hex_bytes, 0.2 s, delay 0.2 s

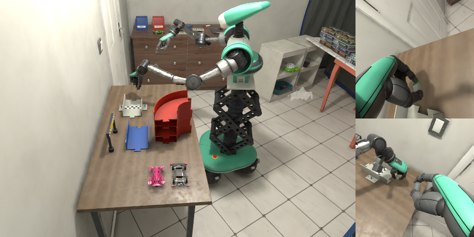R -79 649 1669, 0 94 -35, -97 -8 -22, 0, tips 33 78 95, 29 109 121, 5 41 64, -10 37 59, -22 37 55. L -266 841 1515, -10 99 -7, 59 0 -81, 9, tips 15 -29 124, 15 -62 126, 7 -44 64, -10 -41 58, -22 -41 52. Base. Camera 1763, 1 59 80, 100 -2 0

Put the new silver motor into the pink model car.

800800800800800800FFF8008008008008008008008008008008008008008008007F37F97518187FC7E0FFF81D73D79882A8B278C8008008007F47FC802800800800800800800
